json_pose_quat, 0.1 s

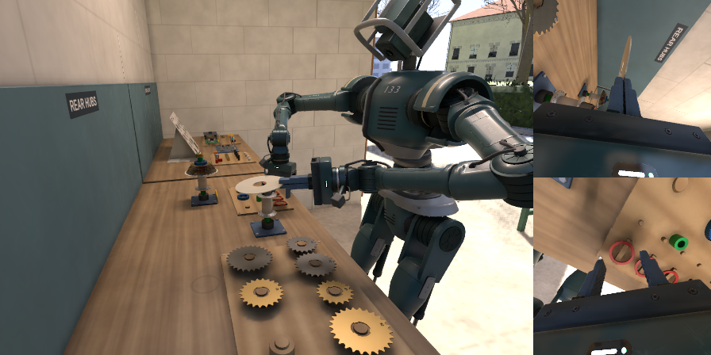R 384 -181 49, 1 0 -100, 71 -71 0, 55. L 467 147 203, 90 -43 -11, 12 0 99, 1. Base. Camera 682 866 453, -22 -93 -30, -97 24 -2
{"right": {"position": [0.384, -0.181, 0.049], "rotation": [0.000, -0.923, -0.384, -0.003], "gripper": 0.055}, "left": {"position": [0.467, 0.147, 0.203], "rotation": [0.574, 0.619, 0.412, 0.343], "gripper": 0.001}, "base": [0.000, 0.000, 0.000]}

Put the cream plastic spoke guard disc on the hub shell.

{"left": {"position": [0.456, 0.098, 0.207], "rotation": [0.611, 0.641, 0.349, 0.306], "gripper": 0.000}}
